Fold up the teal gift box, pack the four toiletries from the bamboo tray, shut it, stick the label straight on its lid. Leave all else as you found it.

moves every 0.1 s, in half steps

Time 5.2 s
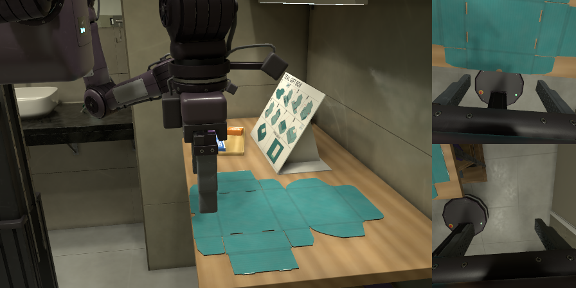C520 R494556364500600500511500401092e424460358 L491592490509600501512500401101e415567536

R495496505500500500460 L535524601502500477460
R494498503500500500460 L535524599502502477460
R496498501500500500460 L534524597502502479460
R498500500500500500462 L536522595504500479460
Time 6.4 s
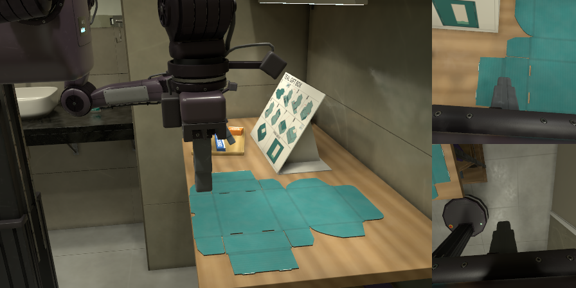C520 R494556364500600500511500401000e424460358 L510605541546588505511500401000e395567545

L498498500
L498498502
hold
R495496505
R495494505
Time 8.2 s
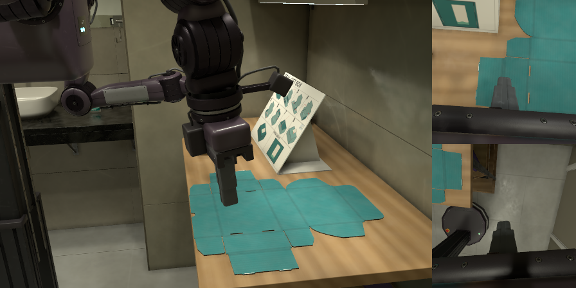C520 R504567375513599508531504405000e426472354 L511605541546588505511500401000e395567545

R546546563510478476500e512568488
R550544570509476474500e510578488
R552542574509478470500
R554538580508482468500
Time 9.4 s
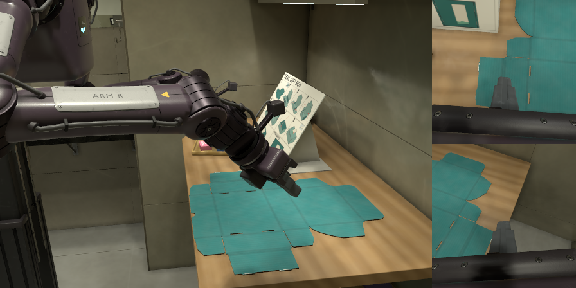C520 R537588422565571526549486414000e427531361 L511605541546588505511500401000e395567545

R519508545499518486500e483588562
R509512539500520492500e480582567
R500516535502522498500e479574571
R493516530500522502500e479566573
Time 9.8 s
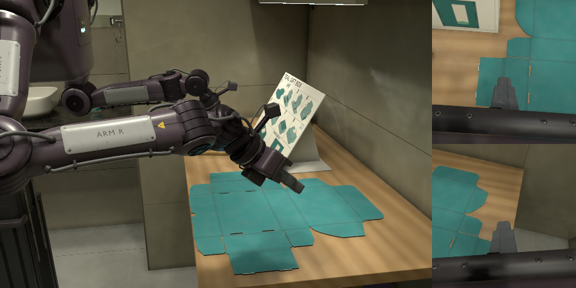C520 R539591430573567516535484408000e423548375 L511605541546588505511500401000e395567545

R487520527500520508500e479558575
R478522526500520512500e479552575
R474524525503518514500e479544573
R470526524503516516500e481536571
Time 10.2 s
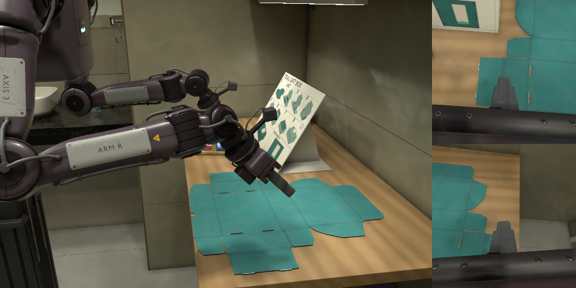C520 R536596436568573507522488403000e417560392 L511605541546588505511500401000e395567545

R466524525503514518500e484528568
R464524527504512520500e485522564
R464522527506510519500e488518557
R466520525505508517500e489514551
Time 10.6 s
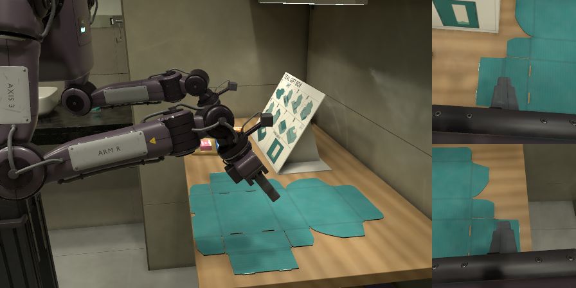C520 R528601441557582503515494401000e413565406 L511605541546588505511500401000e395567545

R470514522505506515500e490510545
R473512521505504513500e493506538
R479508516504502511500
R482506512504502509500
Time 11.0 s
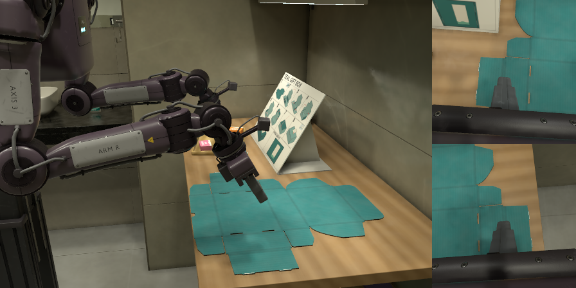C520 R523604446549587505512499401000e411566414 L511605541546588505511500401000e395567545

R487504507
hold
hold
hold
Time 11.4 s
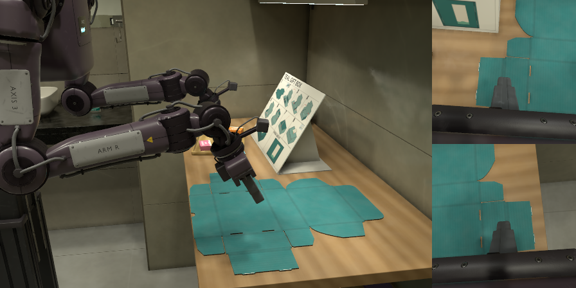C520 R521605447547588505511500401000e410567415 L511605541546588505511500401000e395567545

R498498500
hold
R518514501500500502500 L517514505
R548540497501500506500 L547540512499500504500
R569556497500500510500 L566556516500500508500
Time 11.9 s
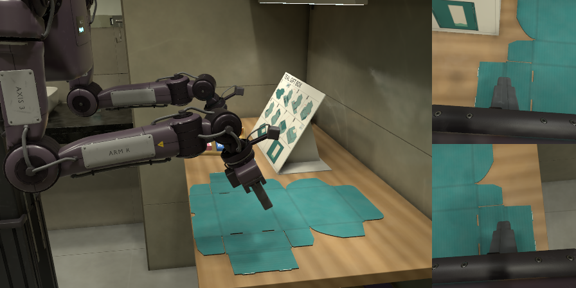C520 R528611446544590505511500401000e415567418 L517611543544589505511500401000e400567544

R573560499498500511500 L570560515500500510500
R571560497498500511500 L566560516500500510500
R562560496500500510500 L562560517498500511500
R551560499500500510500 L550560515498498511500
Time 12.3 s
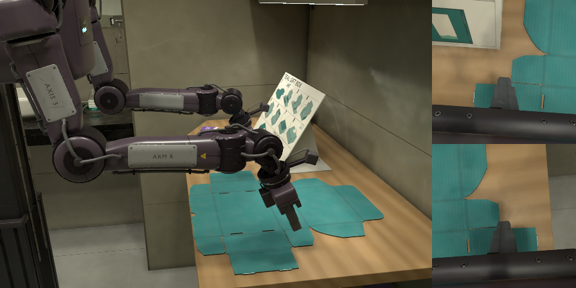C520 R544625446536593504511500401000e433565424 L532625547536593504511500401000e419565543

R538564499498500513500 L536562509498498513500
R522554498498500511500 L519554505500500510500
R506540499 L507540503
R496528499 L498528500
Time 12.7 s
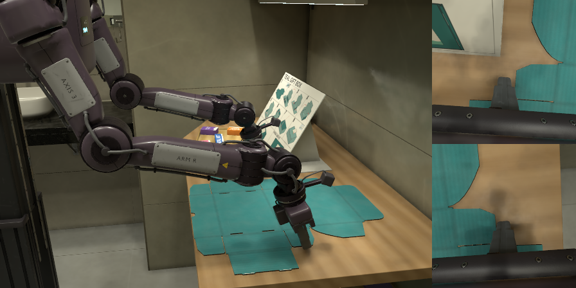C520 R549637446530595503511500401000e445562427 L537636548531595504512500401000e431562543

R494520499 L494520499
R496512499 L494512501
L498508500
hold
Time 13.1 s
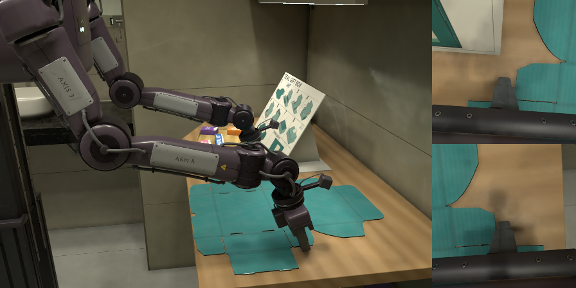C520 R548637446531595504511500401000e446561427 L537638547532595504512500401000e432561543

hold
R497510505 L498508490
R496508511 L501506482
R495504515 L501502475
R495498517 L501496473
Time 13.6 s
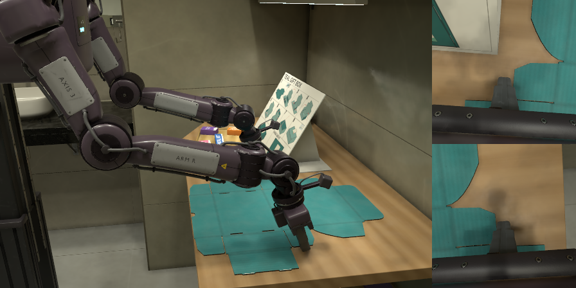C520 R548637447531595503511499401000e446561427 L537638546531595505512501401000e432561543

R495484515 L501482482
R494466513 L500466488
R493456518 L499456482
R492458522 L496458478
